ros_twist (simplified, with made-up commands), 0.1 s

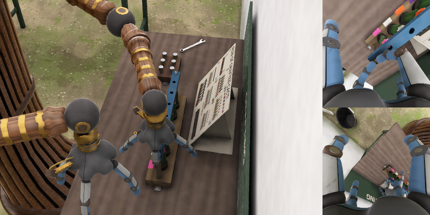R 558 -594 380, 0 0 -100, 0 100 0, 195, tips 0 -110 179, 109 0 179, 0 109 179, -109 0 179. L 673 -303 188, 0 11 -99, -8 99 11, 9, tips 0 14 162, 130 0 170, 0 -14 162, -129 0 170. Base. Camera 858 -1196 1328, -13 69 -71, 99 17 -2

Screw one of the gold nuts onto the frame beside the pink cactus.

right_twist: {linear: {x: 0.000, y: 0.000, z: 0.000}, angular: {x: 0.00, y: 0.00, z: 0.00}}
right_gripper: {position: 0.195}
right_thumb: {thumb_x: 0.000, thumb_y: 0.000, thumb_z: 0.000}
right_index: {index_x: 0.000, index_y: 0.000, index_z: 0.000}
right_middle: {middle_x: 0.000, middle_y: 0.000, middle_z: 0.000}
right_ring: {ring_x: 0.000, ring_y: 0.000, ring_z: 0.000}
left_twist: {linear: {x: 0.000, y: 0.000, z: 0.000}, angular: {x: -0.02, y: 0.12, z: -1.31}}
left_gripper: {position: 0.000}
left_thumb: {thumb_x: 0.000, thumb_y: 0.000, thumb_z: 0.000}
left_index: {index_x: 0.000, index_y: 0.000, index_z: 0.000}
left_middle: {middle_x: 0.000, middle_y: 0.000, middle_z: 0.000}
left_ring: {ring_x: 0.017, ring_y: 0.000, ring_z: 0.008}
cmd_vel: {linear: {x: 0.000, y: 0.000}, angular: {z: 0.00}}
